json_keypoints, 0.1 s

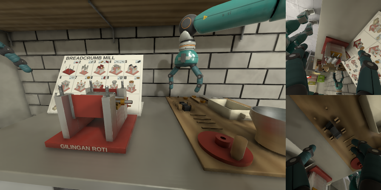R 526 -342 118, -1 -1 -100, -84 -54 1, 93, tips 0 -55 146, 12 54 147, -12 54 147. L 516 204 195, -5 -42 -91, 99 -13 0, 126, tips 0 75 146, 12 -74 147, -12 -74 147. Base. Head -20 14. Camera 196 -32 185, 91 -33 -24, -34 -94 0
{"right": {"points": [527.1, -340.6, 237.7, 573.8, -311.9, 117.0, 478.7, -372.1, 118.4], "thumb": [0.0, -55.3, 145.9], "index": [11.5, 54.2, 147.1], "middle": [-11.5, 54.5, 147.1]}, "left": {"points": [522.5, 254.0, 304.3, 588.4, 194.5, 195.4, 443.5, 213.6, 195.4], "thumb": [0.0, 74.9, 145.5], "index": [11.5, -73.8, 146.6], "middle": [-11.5, -74.4, 146.8]}, "base": [0.0, 0.0, 0.000], "head": [-0.349, 0.245]}

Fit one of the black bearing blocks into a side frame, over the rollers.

{"right": {"points": [530.4, -348.8, 232.5, 584.6, -336.5, 111.9, 473.9, -363.1, 113.2], "thumb": [0.0, -56.0, 145.8], "index": [11.5, 55.0, 147.0], "middle": [-11.5, 55.2, 147.2]}, "left": {"points": [522.6, 254.1, 304.2, 588.2, 194.5, 195.3, 443.7, 213.6, 195.3], "index": [11.5, -74.4, 146.4], "middle": [-11.5, -73.4, 147.0]}, "base": [0.1, 0.0, 0.000]}
